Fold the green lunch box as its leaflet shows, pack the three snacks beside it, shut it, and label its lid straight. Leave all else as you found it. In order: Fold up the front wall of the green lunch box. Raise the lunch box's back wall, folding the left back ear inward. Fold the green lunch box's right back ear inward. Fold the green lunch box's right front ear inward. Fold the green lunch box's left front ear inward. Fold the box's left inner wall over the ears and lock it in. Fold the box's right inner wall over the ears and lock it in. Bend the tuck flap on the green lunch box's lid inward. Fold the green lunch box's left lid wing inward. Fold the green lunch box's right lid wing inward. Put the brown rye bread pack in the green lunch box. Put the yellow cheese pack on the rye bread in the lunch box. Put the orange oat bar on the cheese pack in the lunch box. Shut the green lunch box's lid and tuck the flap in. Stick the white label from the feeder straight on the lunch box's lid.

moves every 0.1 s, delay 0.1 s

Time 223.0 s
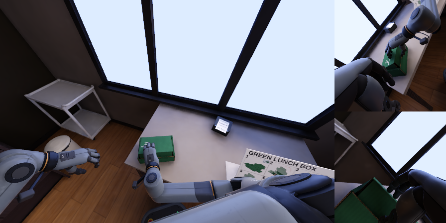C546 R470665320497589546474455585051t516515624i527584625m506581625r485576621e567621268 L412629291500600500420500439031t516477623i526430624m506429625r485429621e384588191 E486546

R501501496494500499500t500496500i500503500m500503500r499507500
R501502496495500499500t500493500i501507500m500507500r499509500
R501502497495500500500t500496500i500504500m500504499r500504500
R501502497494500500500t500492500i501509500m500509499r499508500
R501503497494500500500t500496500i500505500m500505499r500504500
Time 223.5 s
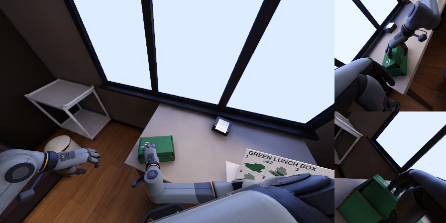C546 R471666318498593537473464589068t516507624i528593625m506590625r484587621e567622266 L412629291500600500420500439031t516477623i526430624m506429625r485429621e384588191 E486546

R501504496494500499500t500493500i501508500m500508500r499507500
R500504496494500499500i500505499m500506500
R500505496492500499500t501493500i501506499m500507500r499506500
R501508496491500499500t501495500i500503499m500505500r500505500
R501514496493500500500m500501500
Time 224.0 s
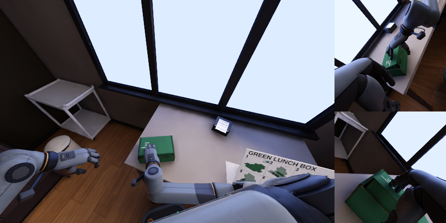C546 R471668315498597525473475593088t516498624i529603624m506601624r483596621e567622265 L412629291500600500420500439031t516477623i526430624m506429625r485429621e384588191 E486546

R500517497495500500500
R500512498i500498501m500497501
Ri499495501m500496501
Ri499493501m500495501
Rm500493501
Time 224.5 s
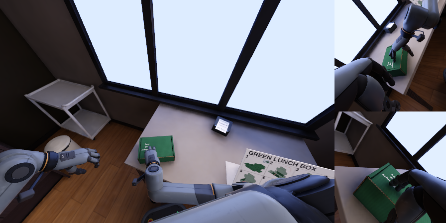C546 R471673314499598518474482595093t517495624i529604624m506605624r483599621e566623264 L412629291500600500420500439031t516477623i526430624m506429625r485429621e384588191 E486546

R501500500t500502500i500496500m500495501r500497500
R503488500t500503500i500495501m500493501e503498504
R507475501500501499500t500504500i499494501r500495500e507497504
R520474507502504499500t500504500i499494500m500495500r500495500e514495500
R534482513504506499500t500504500m500493500r500495500e523493497
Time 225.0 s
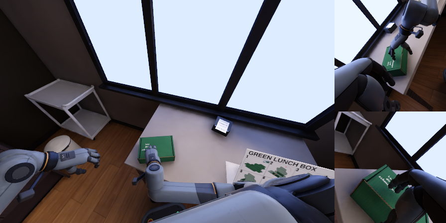C546 R473668314499598518474482595083t517498624i528596625m506598625r483596621e568622265 L413629291500600500420500439031t516477623i526430624m506429625r485429621e384588191 E486546

R542487516505507499500t500504500i500497500m500496500r500495500e528491496
R544490517505507498500t499504500i500495500m500494500r500495500e528489495
R544491517505508498500t499504500m500495500r500495500e527487495
R543491517506508498500t500506500i499494500m500493500r500495500e526486495
R542492517506508498500t500509500i500496500r500495500e525486495
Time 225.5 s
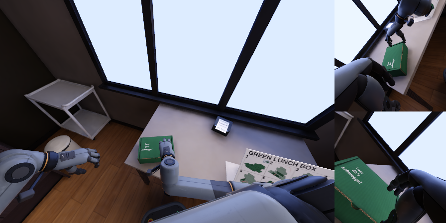C546 R494660322504596526486475596069t517504624i527588625m506590625r484588621e582616262 L412629291500600500420500439031t516477623i526430624m506429625r485429621e384588191 E486546

R539493516505507499500t500503500i500496500m500495500r500495500e522486495
R524495510503504499500t500503500i500496500m500495500
R508498503t500499500i500499500m500499500
Rt500507500i500497500m500499500r500499500
R499500500t500501500i500498500m500499500
